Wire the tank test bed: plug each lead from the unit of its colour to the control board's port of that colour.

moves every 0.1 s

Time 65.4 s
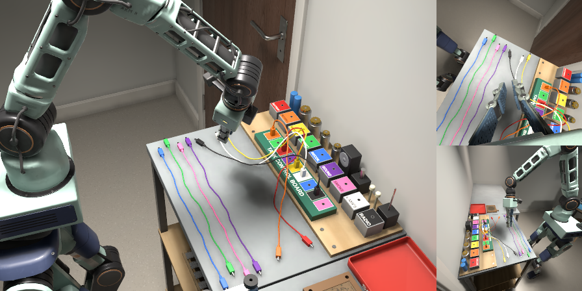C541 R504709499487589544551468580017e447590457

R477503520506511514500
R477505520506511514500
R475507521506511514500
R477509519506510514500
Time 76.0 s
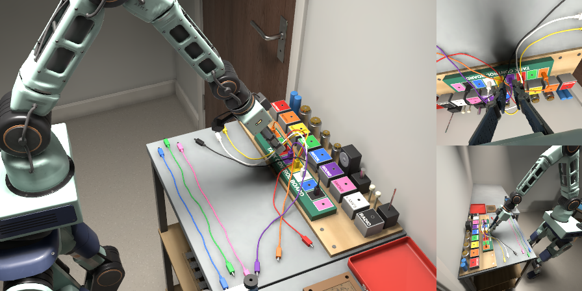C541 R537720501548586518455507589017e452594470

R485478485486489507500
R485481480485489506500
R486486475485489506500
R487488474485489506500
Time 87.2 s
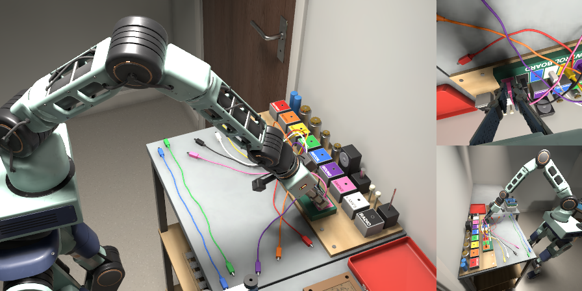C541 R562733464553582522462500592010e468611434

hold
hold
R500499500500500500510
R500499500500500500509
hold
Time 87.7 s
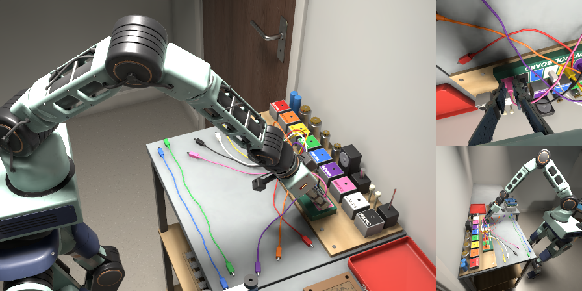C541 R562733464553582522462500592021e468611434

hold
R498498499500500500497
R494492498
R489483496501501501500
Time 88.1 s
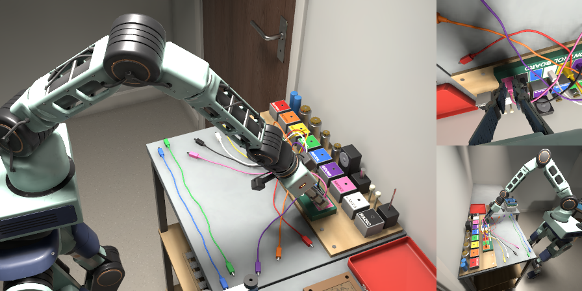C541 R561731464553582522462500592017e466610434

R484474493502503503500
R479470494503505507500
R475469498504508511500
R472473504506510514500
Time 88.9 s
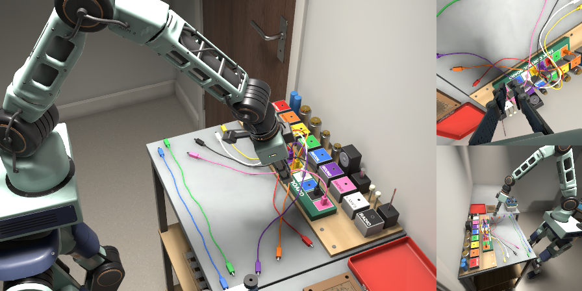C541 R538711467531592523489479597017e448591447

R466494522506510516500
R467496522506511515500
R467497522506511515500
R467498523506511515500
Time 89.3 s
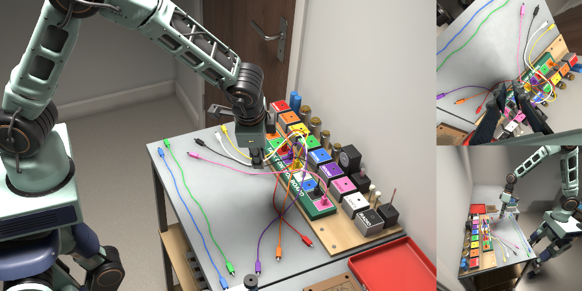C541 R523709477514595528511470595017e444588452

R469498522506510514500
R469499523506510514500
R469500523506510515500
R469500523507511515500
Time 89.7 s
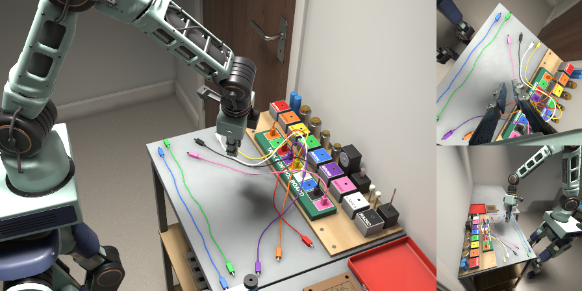C541 R509709487499594535533467589017e442587454

R469500522507511514500
R469500522506510514500
R469501523506510515500
R470502522506511515500
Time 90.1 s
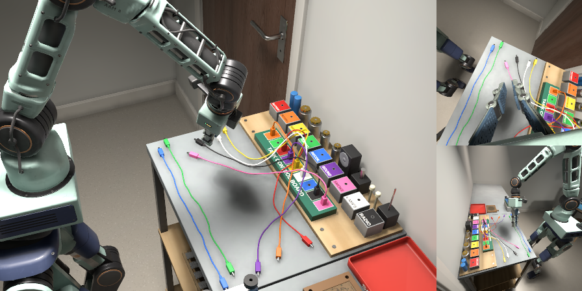C541 R495709497486588545554469578017e442587455

R470504521506511514500
R469505522507510514500
R469507523507510515500
R471511521506511515500
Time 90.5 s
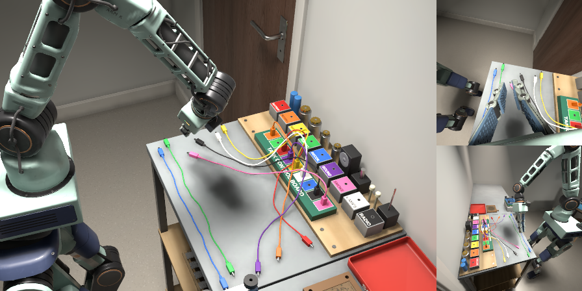C541 R481711506475579556572476565017e444588455

R473515520506511514500
R477521519506511514500
R482528516506511514500
R489533511506510513500
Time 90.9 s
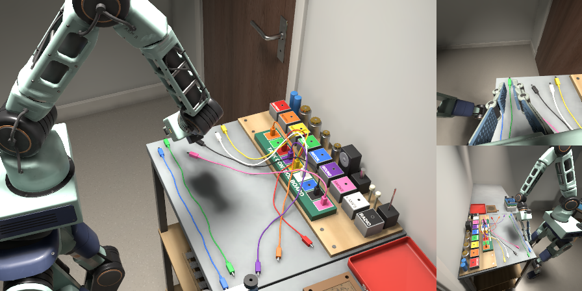C541 R471721515470568567586489550017e455595453

R495535507506510512500
R499532504505508510500
R500524503503505507500
R499515502501503503500
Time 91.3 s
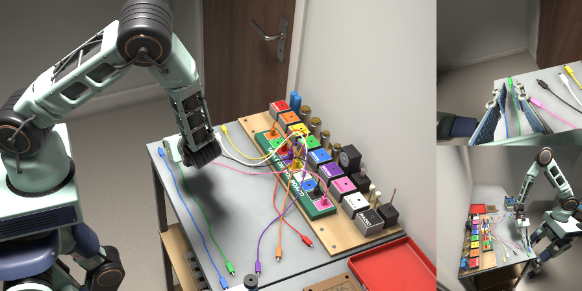C541 R469734517468557575592499540017e470610448

R500510501
R500505500
hold
hold
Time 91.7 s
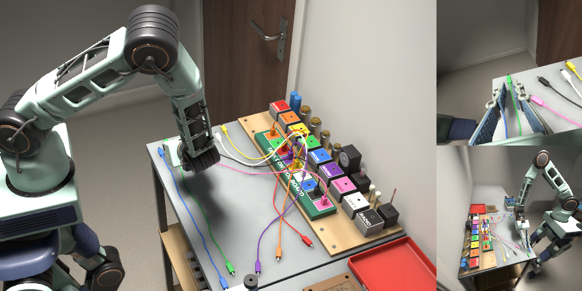C541 R469737517469557576592500538017e472613447

R500500500
hold
R498502506
R493504517
R491507521
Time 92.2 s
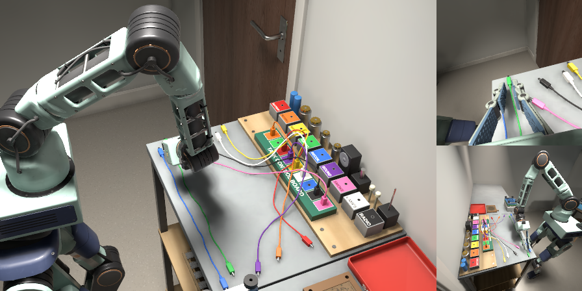C541 R468738520469557576592500538017e473614448

R492509519500501501500
R495509512
R497508507
R499506503
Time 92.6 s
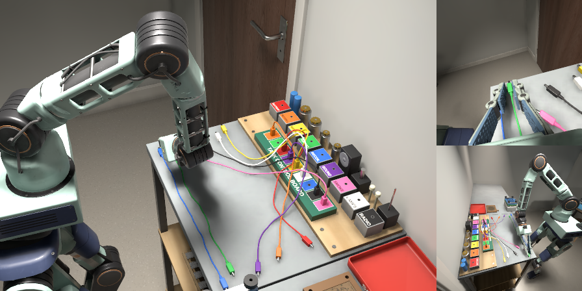C541 R465741526469557576593500538017e476618450

R500504501
R500502500
R500501500
hold
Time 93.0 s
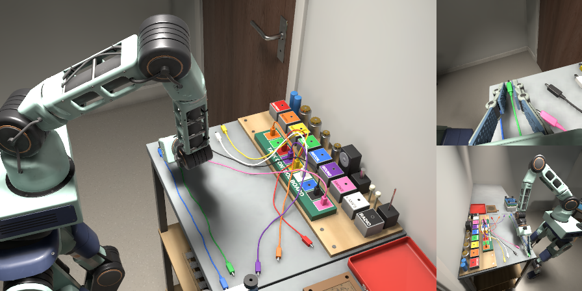C541 R465743527469557576593500538017e477619450

hold
R500500500500500500483
hold
hold
hold
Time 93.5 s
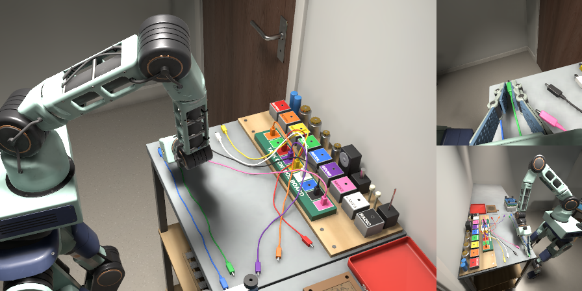C541 R465743527469557576593500538011e477619450

hold
hold
hold
hold
R502493500500499499500
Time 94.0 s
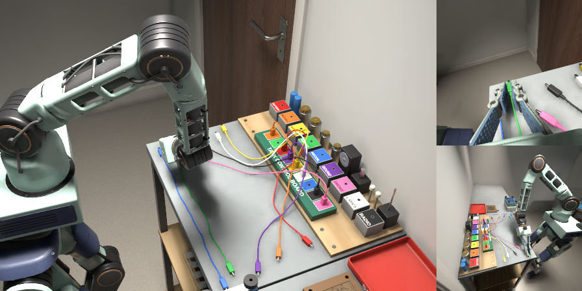C541 R465743527469557576593500538010e477619450

R504485499499498498500
R505477499497495494500
R505472499495492489500
R506469500495490487500
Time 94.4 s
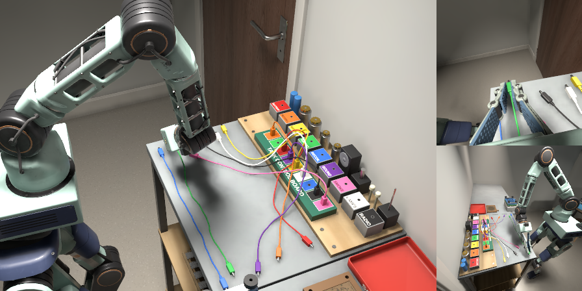C541 R467733526470563571589493544010e468607454

R507469500495489487500
R510471498494489487500
R512473497494489486500
R516476496494489486500
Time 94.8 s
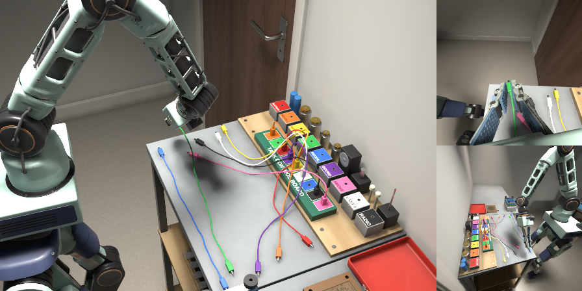C541 R472720526473575560578480559010e452593460

R520480494494489486500
R523485493494489486500
R524490492494489486500
R524494492494490486500
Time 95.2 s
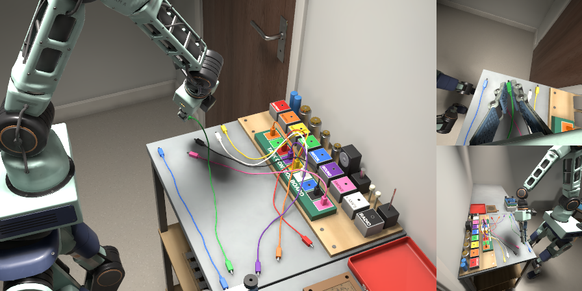C541 R481713523481585549561471573010e443587463

R525497491494490486500
R525499491494489486500
R524500492494489486500
R523502492494489486500
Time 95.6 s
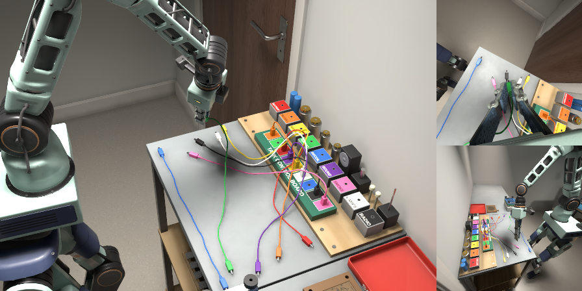C541 R492712519493592539541467585010e441587465

R523503491494490486500
R523504491494490486500
R523504492494489485500
R523505493494489485500
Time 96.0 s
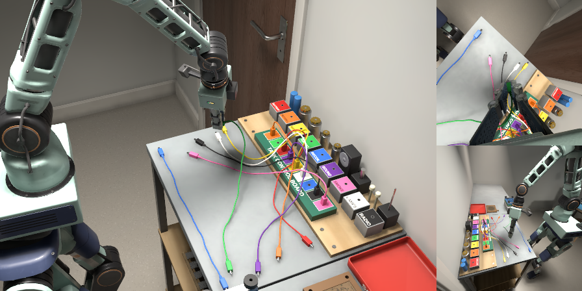C541 R502714515507595531519468593010e440587466

R523505494494490486500
R523505495494490486500
R523506496494489486500
R523507497494489486500
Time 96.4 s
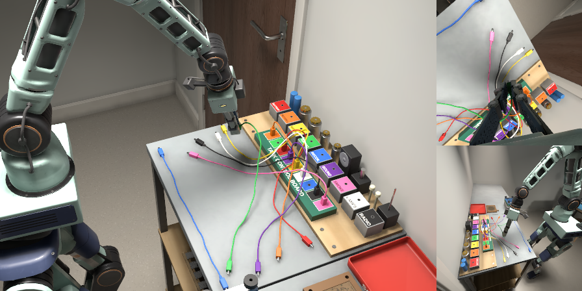C541 R513716513523594525498475597010e442588468

R524508499494489485500
R523509502494490485500
R522509505494490485500
R522510508494490486500
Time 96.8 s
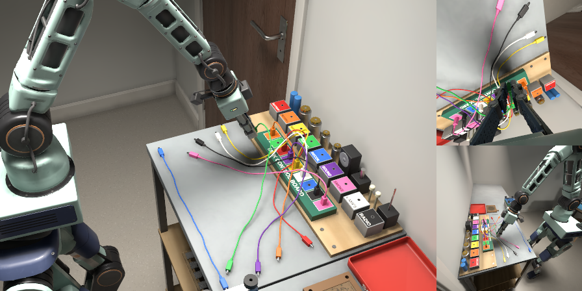C541 R523720514539589522477486596010e445590474

R522511510494490486500
R524512511495491488500
R526511512496493490500
R522508509498496495500
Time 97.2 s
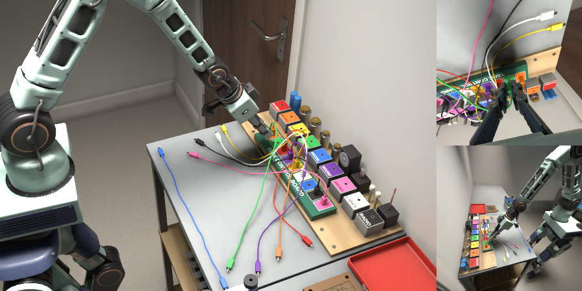C541 R533725519552583522463499593010e450596484

R517506507
R511503504
R506502503
hold
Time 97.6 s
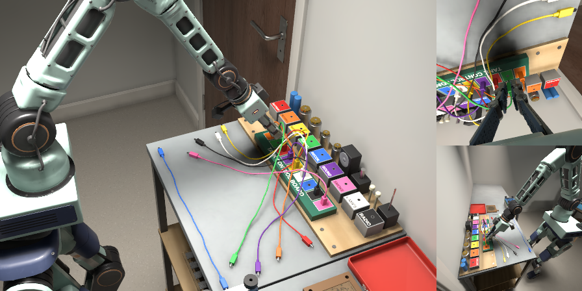C541 R539727521553582522462500592010e453599485

hold
R500500500
hold
hold
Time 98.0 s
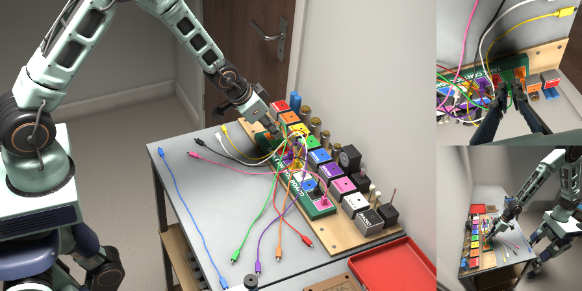C541 R539727521553582522462500592010e454599485

hold
R500504499
R500509499
R500509500
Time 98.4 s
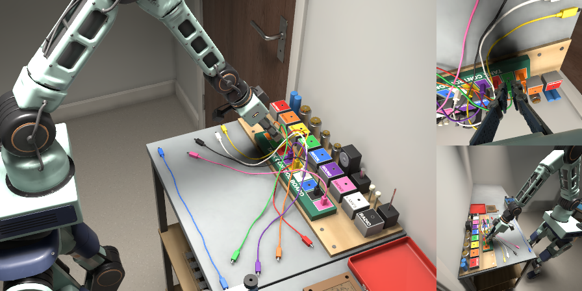C541 R539729521553582522462500592010e455600486

R500507500
R499505500
R500506500
R499508499499500501500
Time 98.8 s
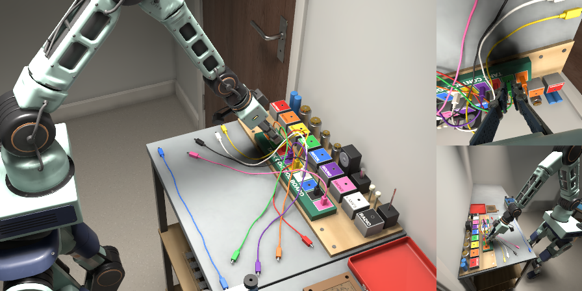C541 R539731521553582522462500592010e456602487

R499510499
R499514499
R498518499499500502500
R498518499
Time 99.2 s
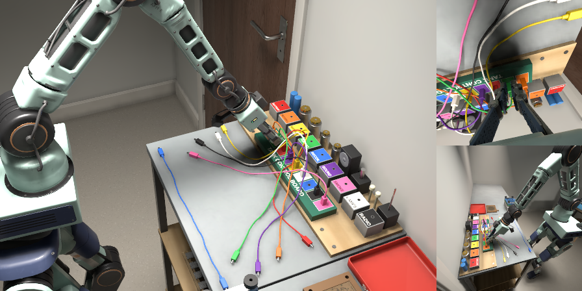C541 R539733521554581523462500592010e457603488

R499514499
R499509499
R499504499499500502500
R500502499
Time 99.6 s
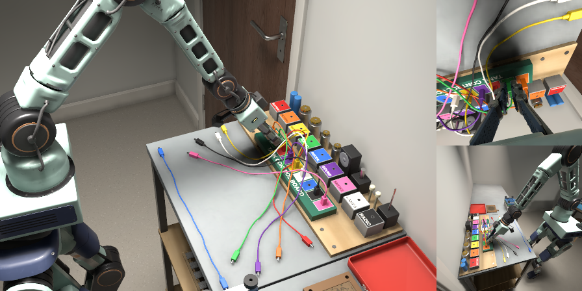C541 R539733521554581522462500592010e457603488

R500500499500500501500
R500499499
hold
hold
R500499499500500500510
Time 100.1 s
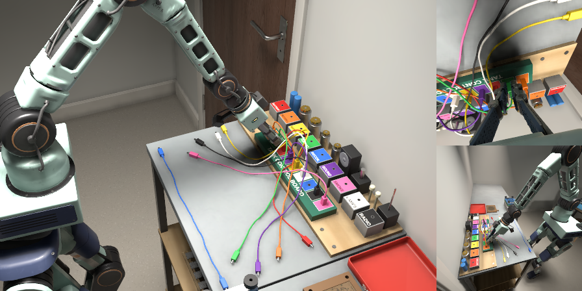C541 R539733521553582522461500592010e457603487

R500499499500500500509
hold
hold
R498498500500500501497
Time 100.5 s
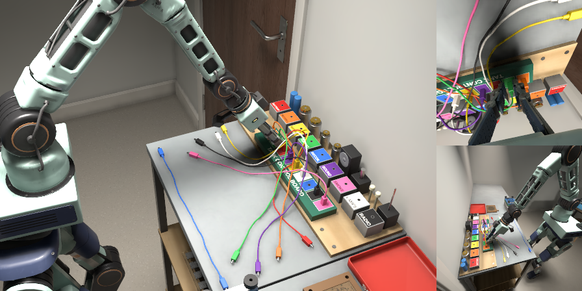C541 R539733521553582522462500592020e457603487

R494492499
R489483496499499500500
R484475494496498501500
R481470490493495503500
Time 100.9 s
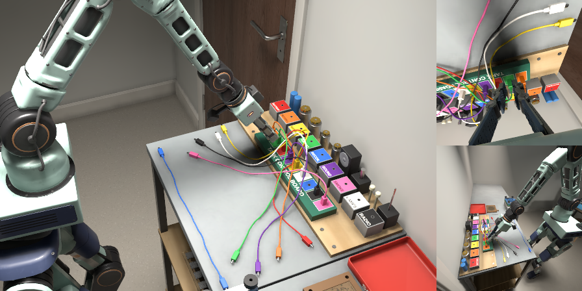C541 R534726519552583521460502592017e450597485

R481469486489492505500
R481474479486490506500
R482479474485489506500
R483484470486489507500
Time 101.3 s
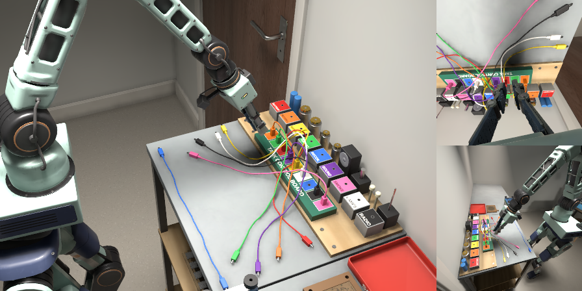C541 R526714511543589511447515583017e439589480

R485488466486489507500
R485492465485489506500
R486494465485489506500
R486495465485489507500
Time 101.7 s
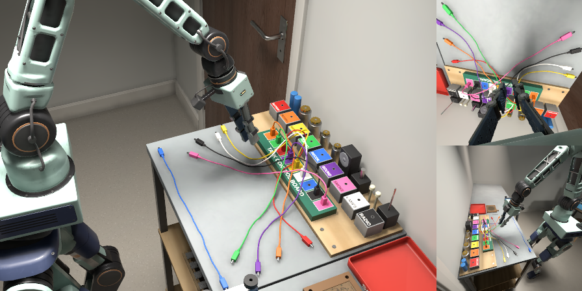C541 R519710496534594498432526569017e434585475

R487496464486489507500
R488497464485489506500
R488498464485489506500
R488499465486489506500
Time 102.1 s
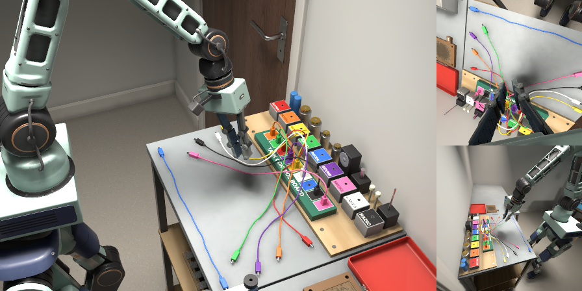C541 R514708480527595482419532550017e432584473

R488499464486490506500
R488500465485490506500
R488500466485489506500
R488501466485489506500
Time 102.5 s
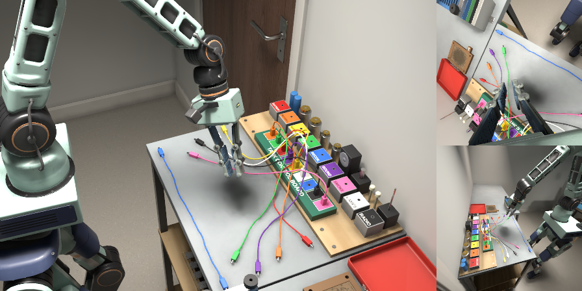C541 R509708464523591466410533528017e431584473

R488501465486490506500
R488503465486490506500
R489504466486489506500
R489506467485489506500
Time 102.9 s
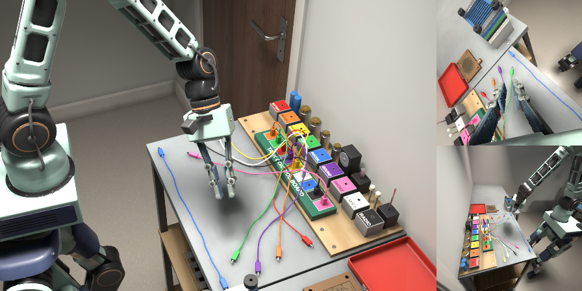C541 R504709449522584451404528507017e432584473

R488508466485489506500
R489511467485489506500
R490514467486490506500
R493520472486490506500
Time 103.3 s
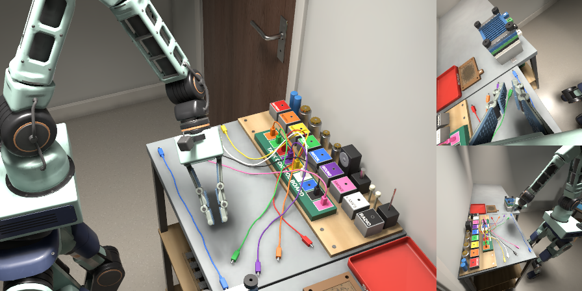C541 R499714434524574437403519485017e437587477

R495528479485489506500
R498533486486489506500
R501536492487490506500
R502531496490492504500
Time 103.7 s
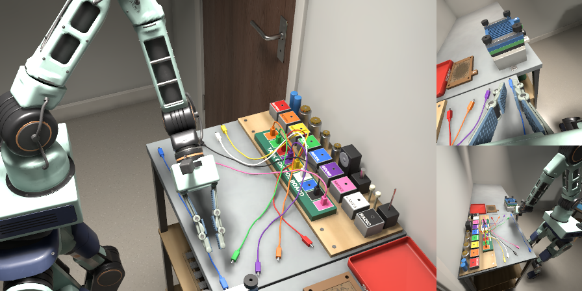C541 R499728427528562427406505467017e453602492

R501523498494495502500
R500515499497498501500
R500510499499499501500
R501506499
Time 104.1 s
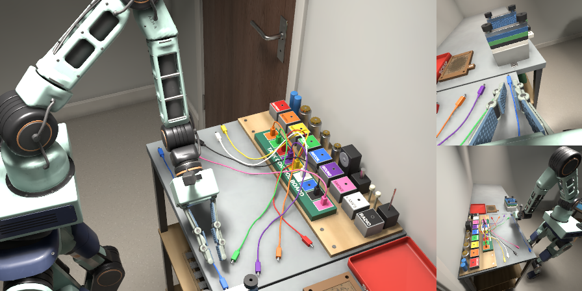C541 R499736426531557424407500462017e459612499

hold
R500500500
hold
hold
R504502489
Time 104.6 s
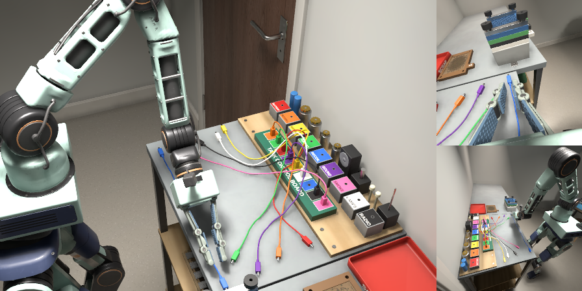C541 R499736426531558424407500462017e460612499

R508505479
R508509478
R505511485
R503510491
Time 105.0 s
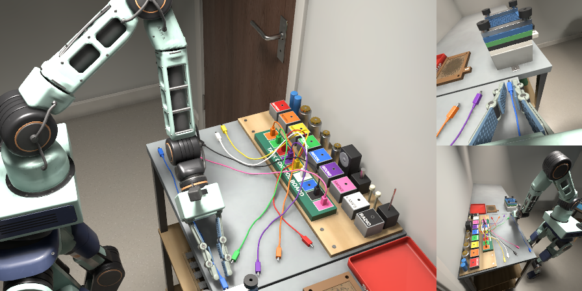C541 R502740418531558424407500462017e465617496

R502507496
R501505498
R500503499
hold
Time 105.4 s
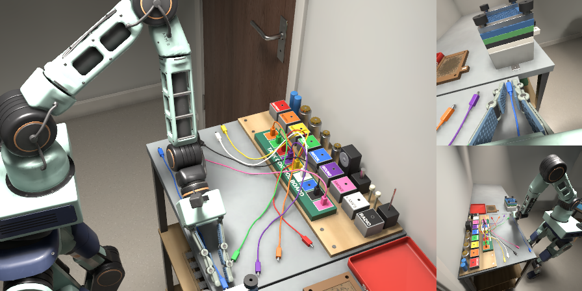C541 R503742417531557424407500462017e467619496

R500501500
hold
R500501500500500500483
hold
hold
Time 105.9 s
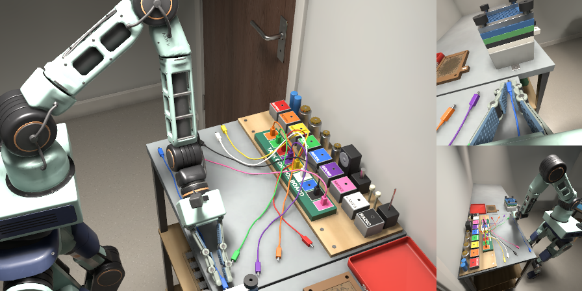C541 R503742417531557424407500462011e467619496

hold
hold
hold
hold
hold
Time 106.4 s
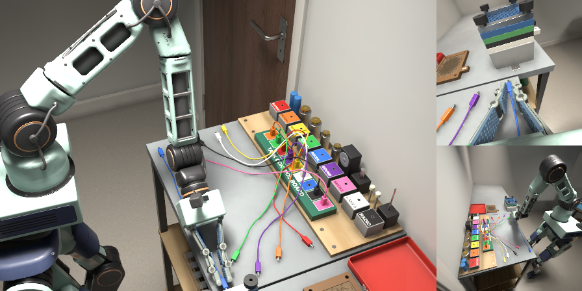C541 R503742417531557424407500462010e467619496

R501494501
R502486503502502499500
R504476505506505497500
R506469506510508496500
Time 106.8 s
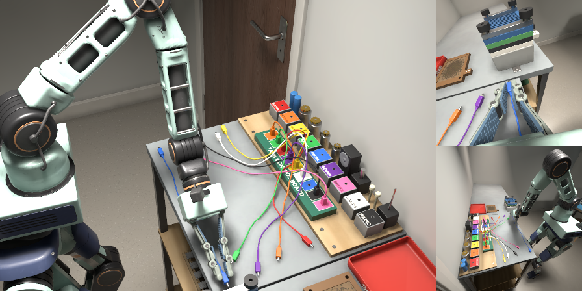C541 R504736418530560426406503465010e463612493

R507466506513510495500
R508467507514510494500
R509470510513511494500
R511472514513511494500
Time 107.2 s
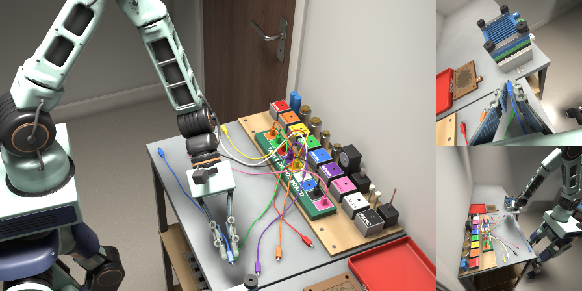C541 R507722421524572435403517482010e450595479

R514477518514511494500
R515483521514511494500
R517488524514511494500
R516492524514510494500
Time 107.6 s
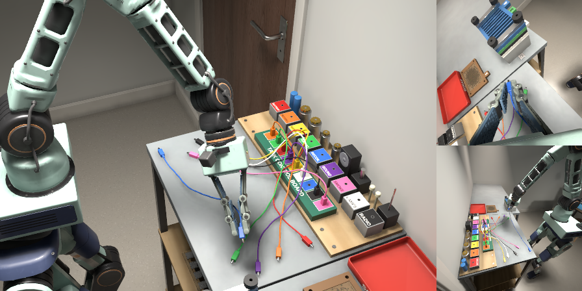C541 R513714430521582447404527504010e443588471

R516495524515511494500
R516497523514511494500
R516499524514510494500
R516501524514510493500
